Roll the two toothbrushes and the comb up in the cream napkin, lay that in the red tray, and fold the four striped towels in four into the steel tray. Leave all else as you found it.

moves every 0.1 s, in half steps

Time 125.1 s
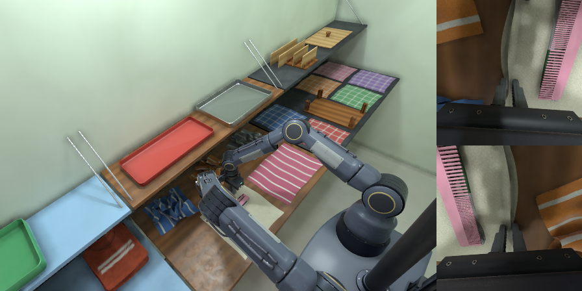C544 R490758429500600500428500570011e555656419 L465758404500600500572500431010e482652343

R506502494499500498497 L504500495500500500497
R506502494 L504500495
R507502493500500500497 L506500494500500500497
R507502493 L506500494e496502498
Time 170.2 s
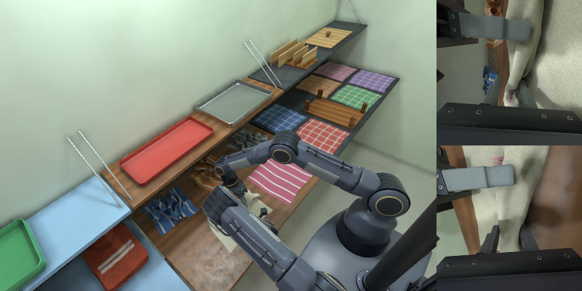C544 R500752405529591471435541564037e539650394 L482750392434541563529591472032e483658346

R502500499500500500497 L517490482
L530484472
R502498499500500500497 L537480465e518488514
L535478466e530482521
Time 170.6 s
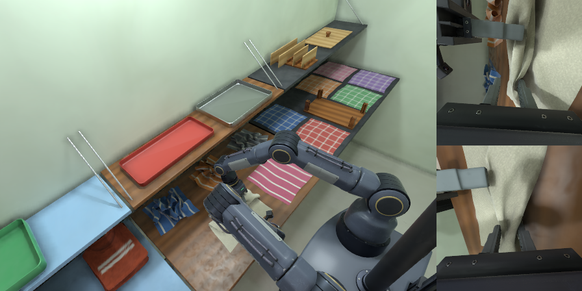C544 R500752405530591471435541564031e539651394 L487748387434541563530591472032e485657347

R502498499501500502497 L529478468499500498506e523476514
R502500499509500511500 L514478470490500492500
R502498499513500513497 L505482478487500487500
L500490488
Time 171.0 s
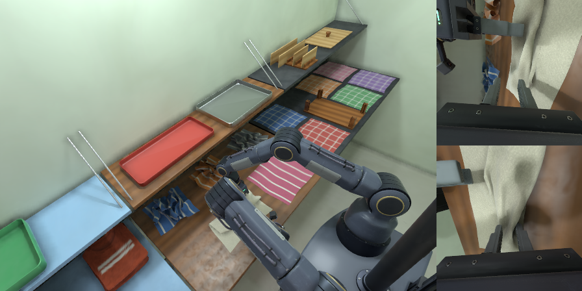C544 R500752405524594477432534566025e539646393 L490743381437548561535588467036e487649346

R501500502502500503497 L501498497
R501500502500500500500
R502498499500500500497
hold
